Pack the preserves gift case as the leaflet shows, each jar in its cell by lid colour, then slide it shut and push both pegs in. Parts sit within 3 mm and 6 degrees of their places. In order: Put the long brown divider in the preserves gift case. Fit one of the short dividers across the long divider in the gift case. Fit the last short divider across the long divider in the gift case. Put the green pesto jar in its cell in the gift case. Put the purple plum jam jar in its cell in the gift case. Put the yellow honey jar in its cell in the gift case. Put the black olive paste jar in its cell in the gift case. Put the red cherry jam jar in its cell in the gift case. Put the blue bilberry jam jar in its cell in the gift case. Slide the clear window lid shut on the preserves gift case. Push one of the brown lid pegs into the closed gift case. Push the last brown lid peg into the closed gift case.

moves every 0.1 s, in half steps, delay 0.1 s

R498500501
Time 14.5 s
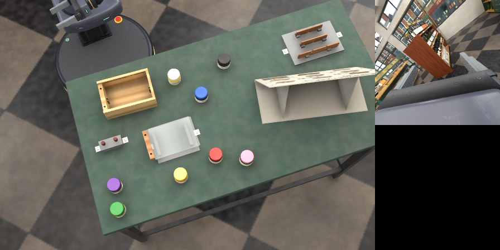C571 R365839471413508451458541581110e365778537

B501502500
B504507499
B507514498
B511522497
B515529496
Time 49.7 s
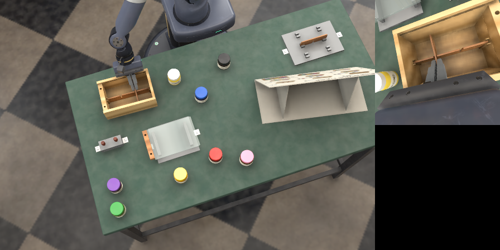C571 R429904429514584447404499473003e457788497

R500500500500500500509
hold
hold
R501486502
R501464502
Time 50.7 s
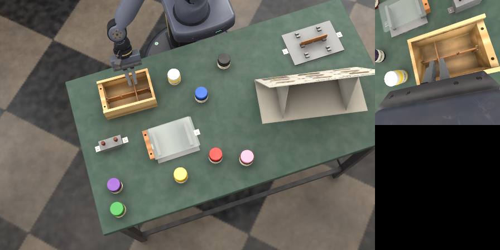C571 R431888430514584447404499472012e468782508

R592472530501482498500
R601484534501480498500
R605494533499480498500
R605500533499482498500
R605502535501482498500
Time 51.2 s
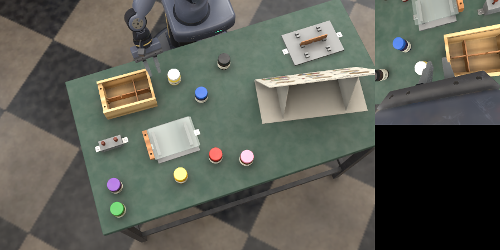C571 R458883438523584450410499457026e482778520

R605504533501484498500
R602506532499484498500
R602508532499484498500
R605510533500484500500
R603510533500484500500
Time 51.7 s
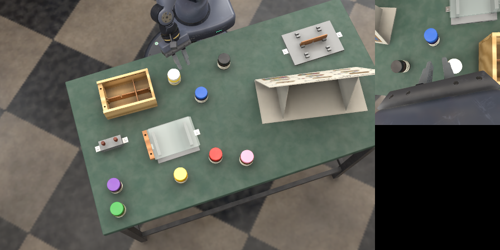C571 R486885446531584454417500444026e488778532

R603510533499484498500
R602510532501482498500
R602510532501478498500
R602510532499472498500
R605510533499468496500
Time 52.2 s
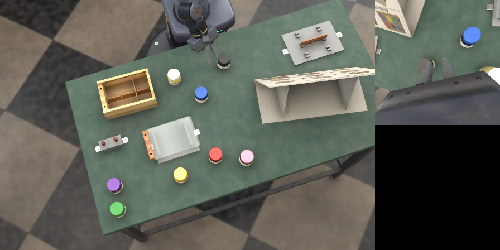C571 R515888454538584461428500431026e485778535

R605508533501464496500
R605508533501462498500
R605508533499462498500
R607506532499462498500
R605506533499462498500
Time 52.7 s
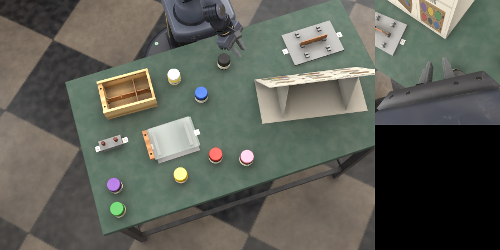C571 R544890462550583475455501411026e488778524

R605506533499462498500
R607506532499462498500
R607504532499462498500
R605504533500464500500
R605504533500464500500
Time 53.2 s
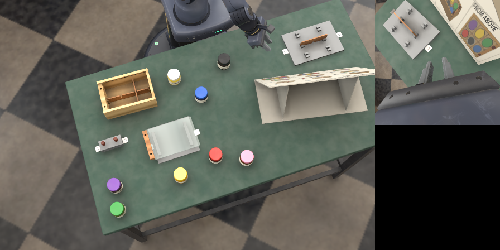C571 R573892471555583493488500401026e502780513

R602506532499464498500
R602504530499466498500
R602504532500468500500
R598504531500468500500
R584504524500472500500
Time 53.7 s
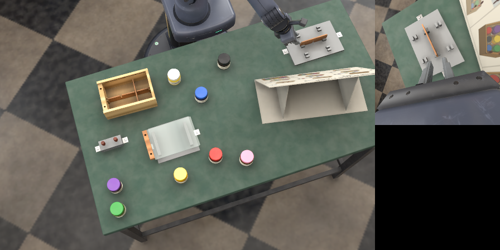C571 R601894479554584510519499402026e520787506

R561502516502480499500
R534500509501490498500
R512500505499496498500
hold
hold
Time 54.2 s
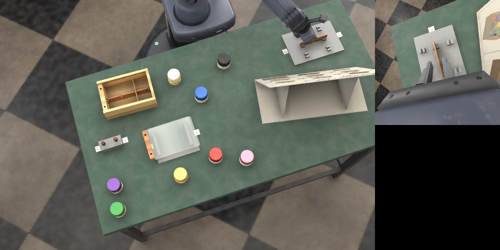C571 R612894482552584517531499405026e526790505

hold
hold
hold
R496498499
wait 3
R498514501
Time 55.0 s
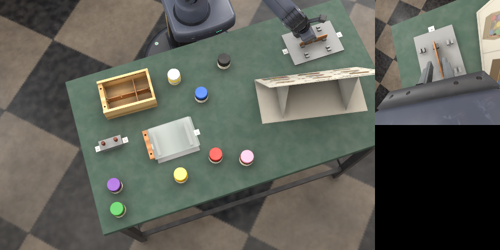C571 R612894482552584516531499405026e526790505

R498530501
R496538501
R496532499
R498520499
R498512501
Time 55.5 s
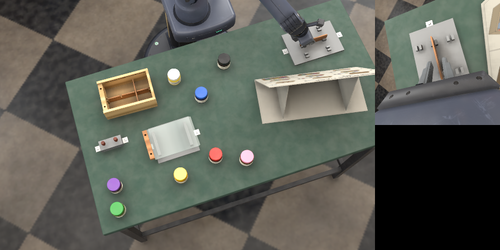C571 R612902482552584517531499405026e530793502

R498504501
hold
hold
R498498501500500500474
hold
hold
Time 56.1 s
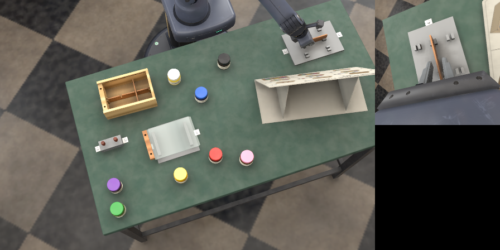C571 R612903482552584516531499405019e530793502

hold
hold
hold
R498490501
R498474501
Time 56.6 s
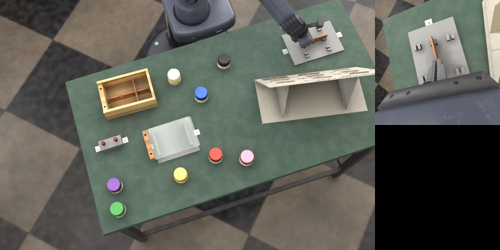C571 R612903482552584516531499405003e530793502

R498464501
R498466501
R498474501
hold
hold
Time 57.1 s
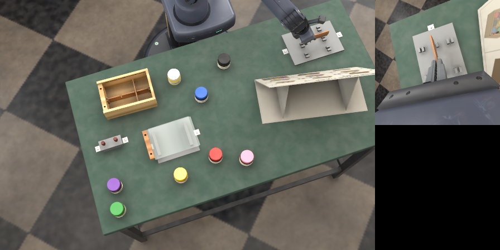C571 R612895482552584516531499405003e526790504

hold
R477496492500506500500
R451490482500512500500
R426484473499518498500
R408484468500522500500
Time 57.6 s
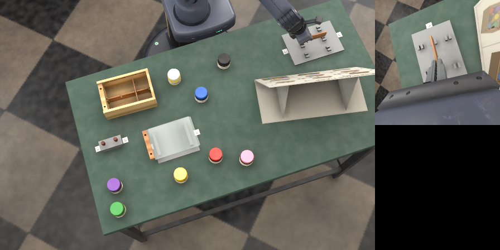C571 R605894480553583513525499403003e519787506

R397482467500524500500
R395482465500524500500
R394482463501524502500
R394482463501524502500
R395484465501522502500
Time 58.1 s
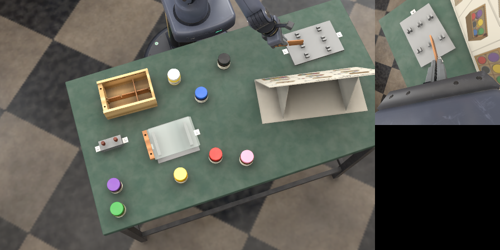C571 R577890471556583501503500400003e501780512

R394482463500522500500
R396482463500522500500
R394484463501520502500
R394486463501520502500
R394484461499520502500
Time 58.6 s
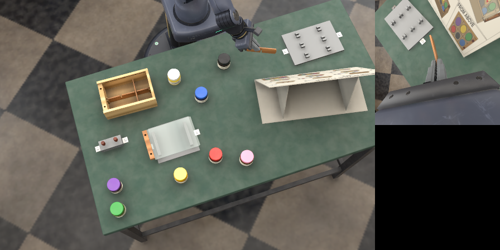C571 R548885461555583491483500401003e489778523

R396484463499518502500
R396486463501518502500
R394488461501520502500
R396488461501520502500
R393486459500520500500
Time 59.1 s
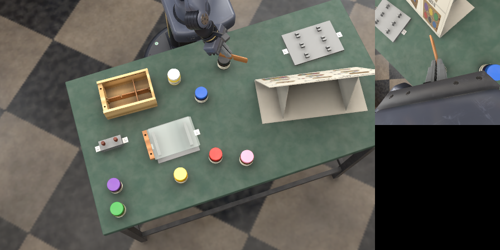C571 R520881452552583481466500406003e487778528

R393488459500520500500
R395490459501522502500
R393490457501524502500
R393492459501526502500
R389496460501528502500
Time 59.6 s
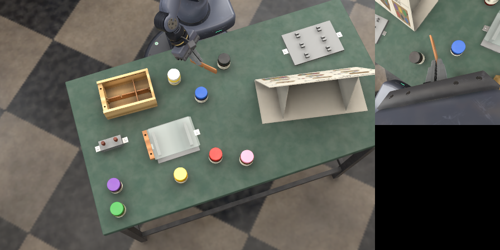C571 R490878443547583471447500415003e485778522

R388500463501530502500
R388502463501530502500
R388504465501532502500
R389506467501532502500
R388508469499532502500
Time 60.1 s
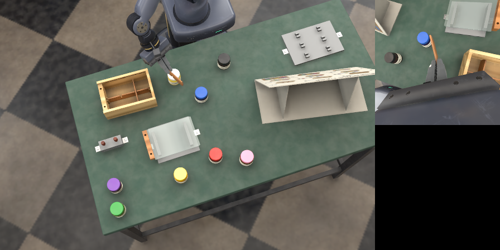C571 R460878434537583459426500433003e476779513

R386510470501534502500
R386510472500534500500
R389512473500534500500
R389514475501534502500
R395516475499530502500
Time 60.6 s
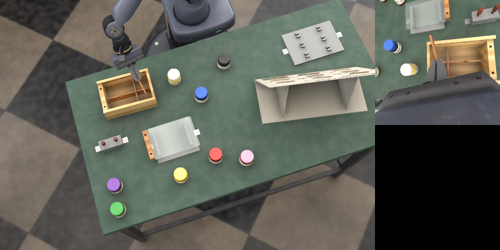C571 R430881428523583450409500459003e464783505

R420512483499522502500
R445508488501516502500
R473502493
R493500498
hold
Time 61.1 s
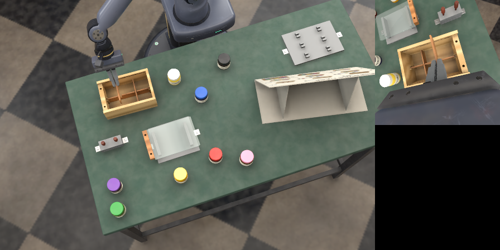C571 R414883425514584447404499473003e458786502

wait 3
R502500501
hold
R502500501
hold
hold
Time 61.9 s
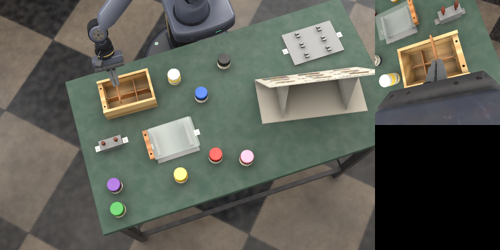C571 R414884425514584447404499473003e458786502

R500506500
R500516500500502500500
R500526500
R502532501
R502536501
R501536502
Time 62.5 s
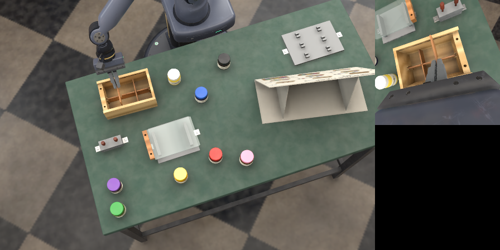C571 R414890425514584447404499474003e455788499

R500532500
R500528500
R500526500
R501526502
R502526501
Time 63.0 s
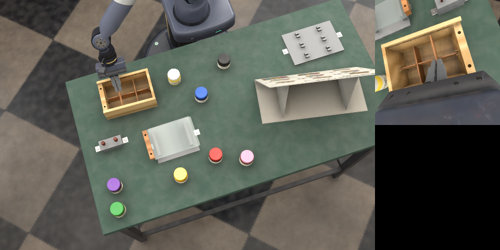C571 R414898425514584447404499474003e451791496

R500522500
R500518500
R501512502
R501506502
hold
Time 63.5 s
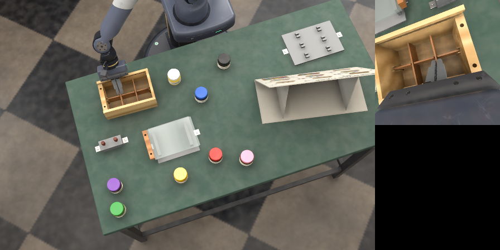C571 R414904425514584447404499474003e449793494

hold
R500500500500500500515
R500500500498500501509
hold
R502500499500500500500
hold
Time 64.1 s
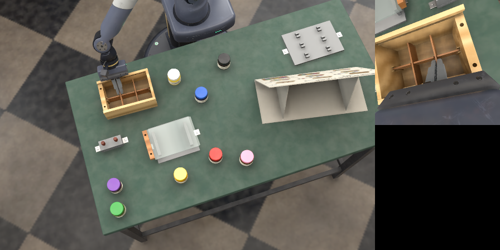C571 R414904425514583447404499474005e449793494

hold
hold
hold
R501488502
R501468502
R500448500
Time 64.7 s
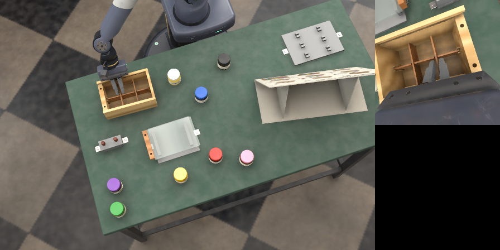C571 R414901425514583447404499474012e451791496

R500436500
R500436500
R500448500
R500466500
hold
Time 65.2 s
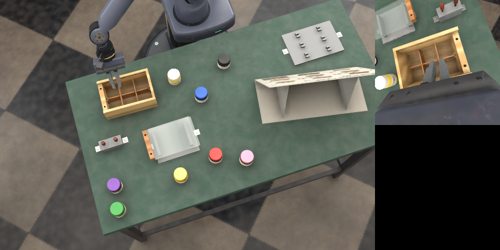C571 R414886425514583447404499474012e457787501

R500496500
hold
hold
B501497500
B502488500
B503475501
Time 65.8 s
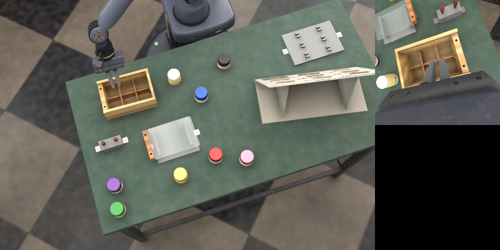C571 R413886424514583447404499474012e455787500

B504461501
B505450501
B506444501
B507441502
B507439502
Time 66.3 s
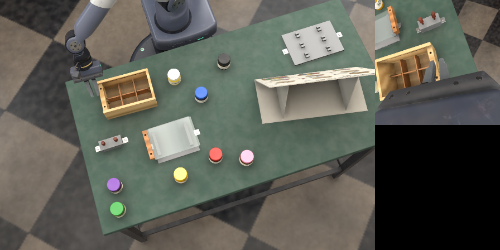C571 R388886413514583447404499473012e431787489

B507440502
B506447501
B505455501
B504467501
R505498503 B502480500
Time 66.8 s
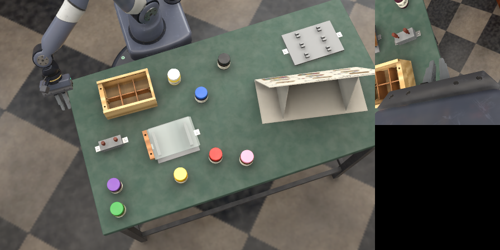C571 R364886401515583447404500473012e407787478

hold
hold
hold
hold
R511500480500500500540
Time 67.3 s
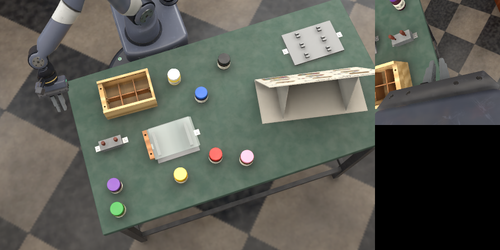C571 R363886401514583447404499473012e405787477

R525498456500500500540
R537500431501500502540
R547500416501500502540
R555500408500498500532
R558500405
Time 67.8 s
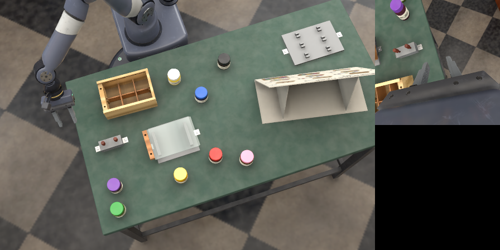C571 R373886381514584447404499472054e407789468

R558502405
R558500405498500501500
R561500406
R563500406498498501500
R561502406
